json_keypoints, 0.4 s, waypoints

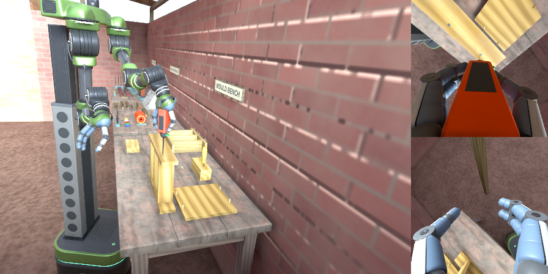R 263 -590 358, -14 -59 -80, -92 37 -11, 70, tips 0 -44 146, 12 42 147, -12 43 147. L 507 -391 401, -2 0 -100, 87 -50 -2, 35, tips 0 26 144, 12 -26 145, -12 -26 146. Base. Camera 723 -1503 745, -2 95 -31, 100 5 8
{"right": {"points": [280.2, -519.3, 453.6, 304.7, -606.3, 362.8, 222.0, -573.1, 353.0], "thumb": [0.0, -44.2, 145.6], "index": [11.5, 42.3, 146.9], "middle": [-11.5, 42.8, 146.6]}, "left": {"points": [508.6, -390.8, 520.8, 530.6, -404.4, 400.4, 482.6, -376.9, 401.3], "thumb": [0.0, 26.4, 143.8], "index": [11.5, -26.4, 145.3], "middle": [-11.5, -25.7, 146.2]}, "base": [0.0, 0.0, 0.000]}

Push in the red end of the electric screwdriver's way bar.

{"right": {"points": [280.0, -519.2, 453.7, 304.6, -606.2, 363.0, 221.8, -573.0, 353.1], "thumb": [0.0, -43.9, 145.6], "index": [11.5, 42.6, 147.0], "middle": [-11.5, 42.6, 146.5]}, "left": {"points": [512.7, -391.7, 522.5, 526.8, -401.5, 402.1, 491.7, -381.3, 403.1], "thumb": [0.0, -6.3, 128.7], "index": [11.5, -0.9, 136.7], "middle": [-11.5, 0.6, 136.8]}, "base": [0.0, -0.3, 0.000]}
